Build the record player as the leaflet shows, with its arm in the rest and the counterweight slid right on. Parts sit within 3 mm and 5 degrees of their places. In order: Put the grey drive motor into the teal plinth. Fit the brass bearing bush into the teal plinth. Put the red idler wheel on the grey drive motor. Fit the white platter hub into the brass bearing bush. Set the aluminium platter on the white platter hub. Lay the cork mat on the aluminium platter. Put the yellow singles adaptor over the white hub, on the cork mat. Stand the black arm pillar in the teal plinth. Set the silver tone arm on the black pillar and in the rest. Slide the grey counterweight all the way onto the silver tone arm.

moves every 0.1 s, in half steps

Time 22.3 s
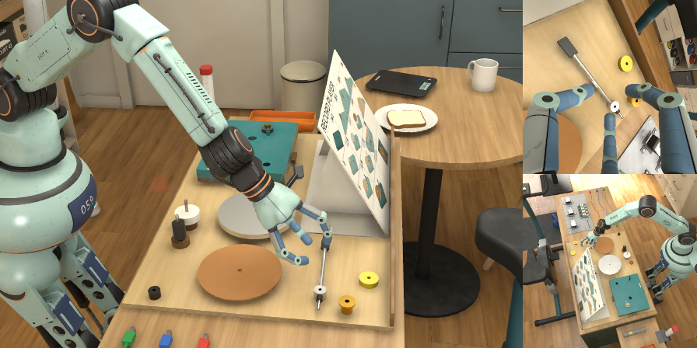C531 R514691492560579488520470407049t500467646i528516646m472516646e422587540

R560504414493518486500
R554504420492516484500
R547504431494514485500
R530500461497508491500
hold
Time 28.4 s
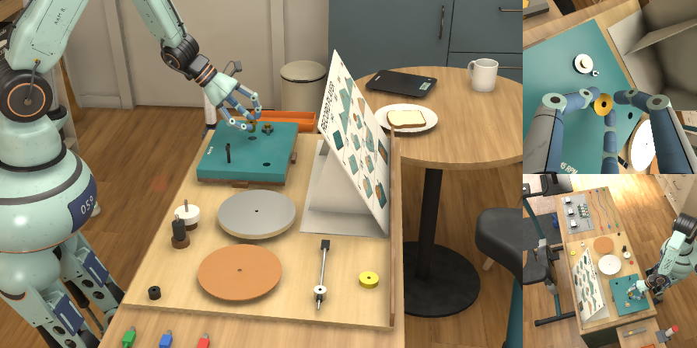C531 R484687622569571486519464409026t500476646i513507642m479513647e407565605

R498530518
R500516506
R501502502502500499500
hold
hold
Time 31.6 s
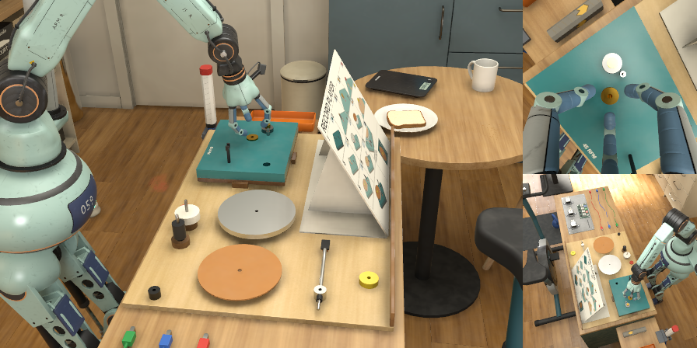C531 R483691624519596519531512406046t500469646i527516647m473516647e414568594

R501500502478494527500
R501500502476494522500
R501500502477494517500
R501500502484498510500
hold
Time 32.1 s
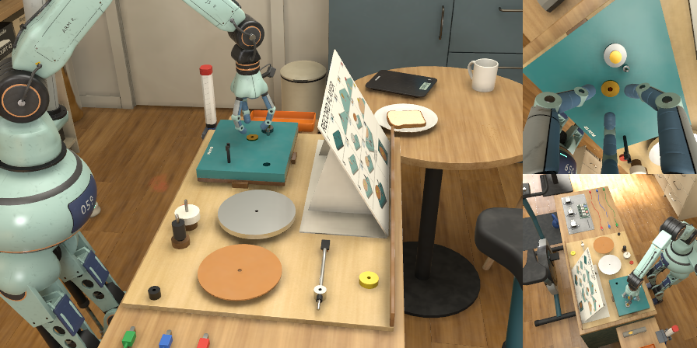C531 R483691624500600500534500406046t500469646i527516647m473516647e420574599

hold
hold
Rt500505500i495497500m505497500
hold
Rt500505500i495497500m505497500
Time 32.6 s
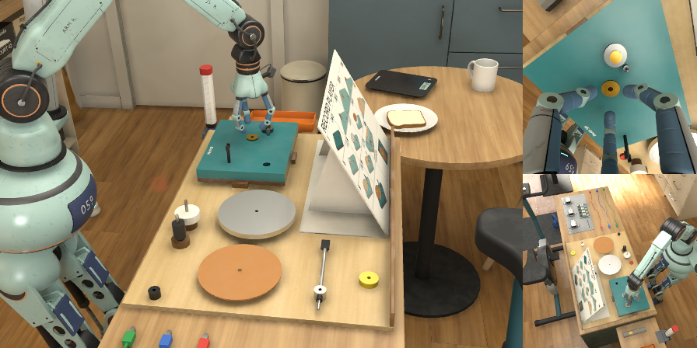C531 R483691624500600500534500406039t500473646i524514647m476514647e420574600

Rt500505500i495497500m505497500
Rt500505500i495497500m505497500
Rt500505500i495497500m505497500
Rt500505500i495497499m505497499
Rt500505500i495497499m505497499
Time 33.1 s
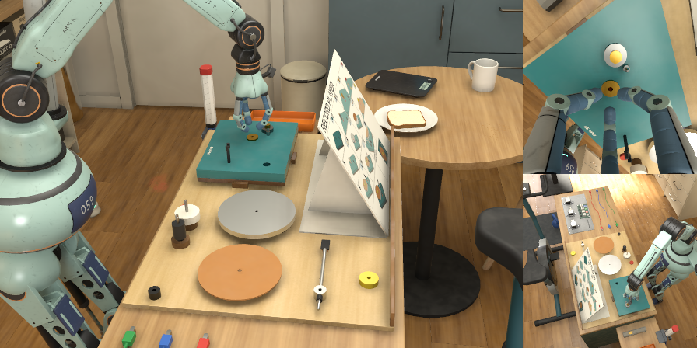C531 R483691624500600500534500406024t500480646i517510647m483510647e420574600

Rt500505500i495497500m505497500
Rt500505500m504498500
Rt500505500i496498500m504498500
Rt500505500i495497500m505497500
Rt500505500
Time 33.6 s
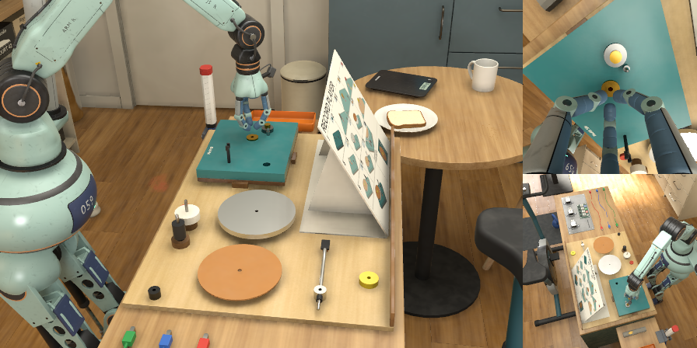C531 R483691624500600500534500406009t500488646i511507647m489506647e420574600

Rt500505500i496497500m505497500
Rt500505500i495497500m505497500
Rt500505500i495497500m505497500
R500508500t500504498i494496497m506496497
R500520500t500505497i494496496m507496496
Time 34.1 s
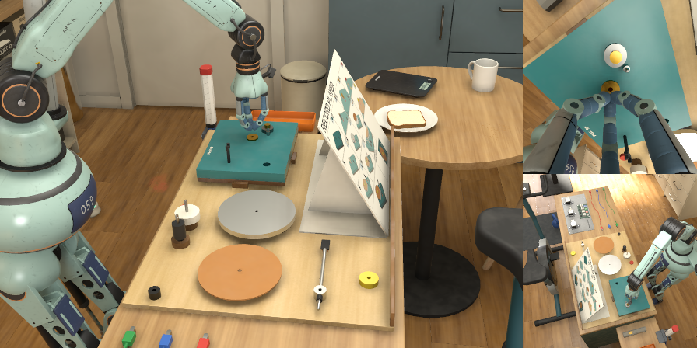C531 R483691624500600500534500406000t500493648i507504648m493504648e420574600

R500528500t500506497i493496496
R500530500
R499528498
R499520498
R500520500t500510495i488493493m512493493
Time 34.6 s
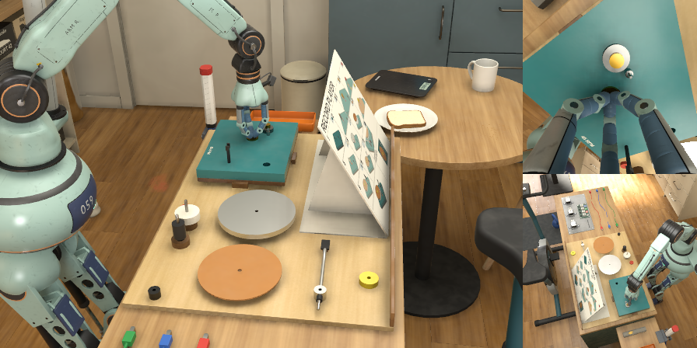C531 R483697624500600500534500406000t500493647i506503647m494503647e422577600

R500522500t500521487i475485480m526485480
R500512500t500530478i464480465m536480465
R498498501t500531477i464479464m536479464
R500482500
R500466500
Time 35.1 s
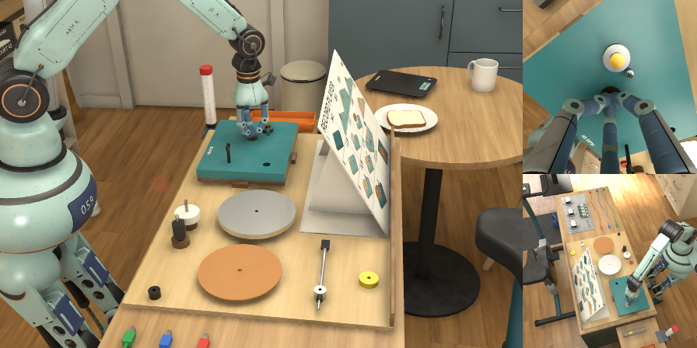C531 R483696624500600500534500406000t500495646i505503646m495503646e422576600

R500468500
R500486500
hold
hold
Rt500521486i468481470m532481470
Rt500504497i488493492m512493492
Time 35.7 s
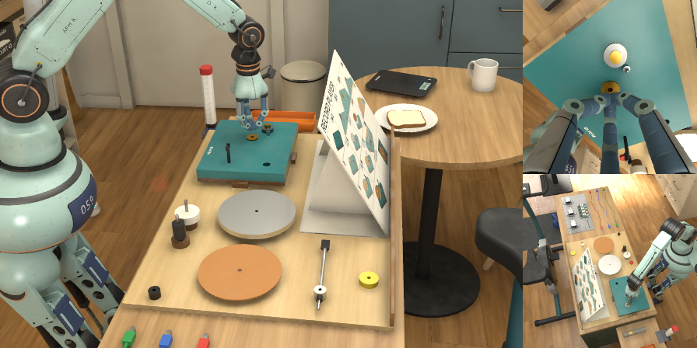C531 R483691624500600500534500406000t500495646i505503646m495503646e420574600

Rt500466508i526516508m474516508
Rt500440505i556533504m445533504
Rt500436501i560536501m440536501
Rt500454494i543525496m457525496
Rt500476494i524513493m476514493
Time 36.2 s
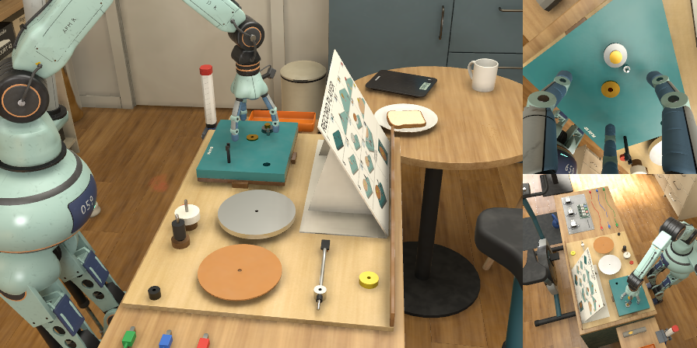C531 R483691624500600500534500406125t500429650i561536651m439536651e420574600

Rm489506496
Rt500496498i505502497m495502497
hold
R493488488t500512499i490494499m510494499
R479466465t500513500
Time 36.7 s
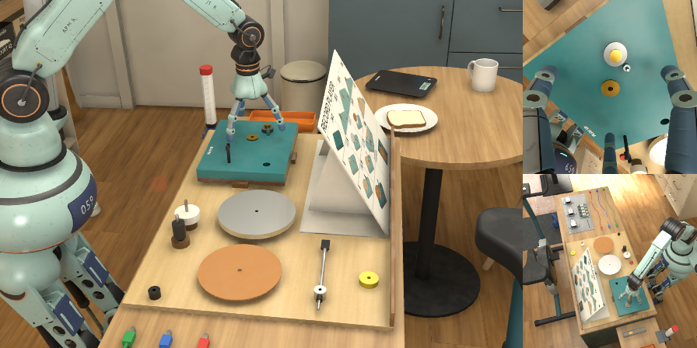C531 R483690623500600500534500406142t500421647i569539647m432539647e419573599

R466454442t500512499i491495499m509495499
R457454429t500507499i491495499m509495499
R454466421t500505500i490494500m510494500
R452480415t500505500i489494500m511494500
R450496416t500505500i489494500m511494500
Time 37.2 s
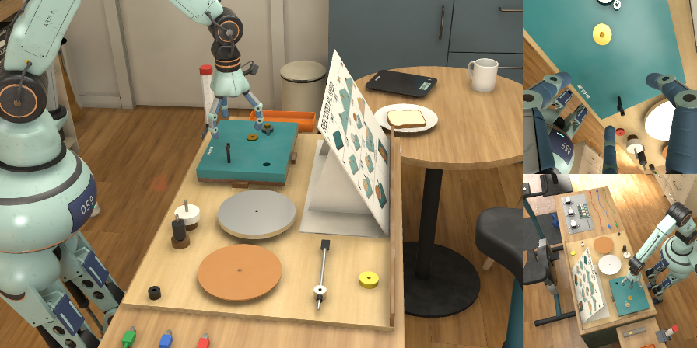C531 R471680603501600500534500406106t500436647i552530646m448530647e406561588

R450512416t500507500i489494500m510494500
R452526417t500508500i489494500m510494500
R452538417t500509500i489494496m510494496
R454542421t500509500i490494492m510494492
R455546423t500509500i488493487m512493487
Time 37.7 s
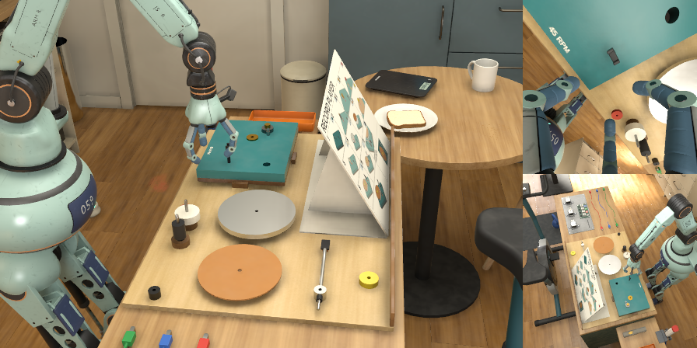C531 R459687583500600500534500406077t500446646i537521644m463522645e402558579

R455546425t500510498i490494490m511494490
R455548423t500512493i495497494m505497494
R458544426t500512490i497498498m503498498
R461540434t500512488i497498499m503498499
R472530453t500511494i497498499m503498499
